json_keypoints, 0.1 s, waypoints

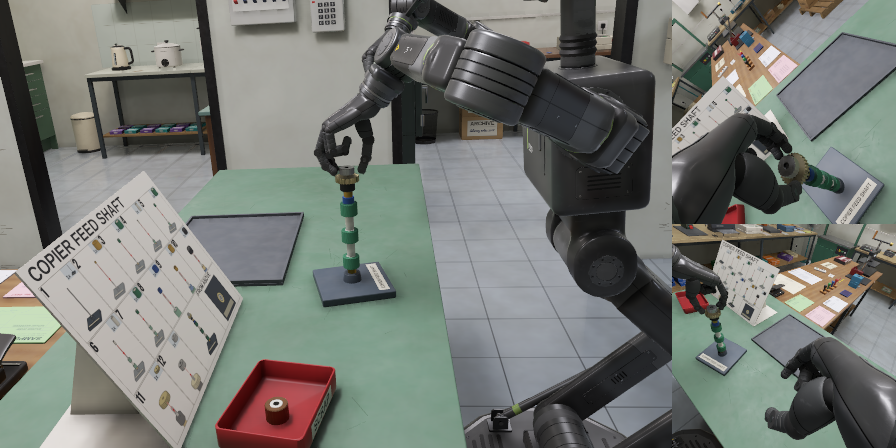R 376 -194 337, -17 39 -91, 92 40 0, 26, tips 15 18 124, 15 75 125, 6 44 74, -10 40 66, -21 39 59. L 449 129 244, 0 -1 -100, -99 11 0, 35, tips 16 -22 124, 23 -72 125, 6 -72 125, -10 -40 66, -21 -39 60. Base. Camera 364 1199 540, 10 -93 -35, -99 -8 -6
{"right": {"points": [396.5, -240.2, 445.7, 355.2, -202.9, 337.0, 397.4, -184.7, 336.9], "thumb": [15.5, 18.3, 124.2], "index": [15.2, 74.9, 125.2], "middle": [6.3, 43.5, 74.0], "ring": [-9.6, 40.4, 65.6], "little": [-21.3, 39.4, 59.5]}, "left": {"points": [449.7, 129.3, 364.5, 421.9, 131.8, 244.6, 476.7, 125.6, 244.4], "thumb": [15.5, -21.7, 124.0], "index": [23.3, -72.2, 125.1], "middle": [6.3, -71.7, 125.2], "ring": [-10.0, -40.0, 66.2], "little": [-21.0, -38.9, 59.5]}, "base": [0.0, 0.0, 0.000]}

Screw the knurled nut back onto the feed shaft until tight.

{"right": {"points": [396.2, -240.2, 445.8, 355.2, -202.9, 336.9, 397.7, -184.6, 336.9], "thumb": [15.6, 18.4, 124.3], "index": [15.2, 74.6, 125.2], "middle": [6.3, 44.0, 73.2], "ring": [-9.7, 40.2, 65.4], "little": [-21.3, 39.6, 59.5]}, "left": {"points": [451.0, 127.0, 365.2, 431.0, 108.1, 245.2, 471.3, 145.8, 245.3], "thumb": [15.7, -21.6, 124.0], "index": [24.3, -72.2, 125.1], "middle": [6.3, -72.0, 125.2], "ring": [-10.1, -40.1, 65.8], "little": [-20.7, -38.8, 59.6]}, "base": [0.4, -0.6, -0.001]}
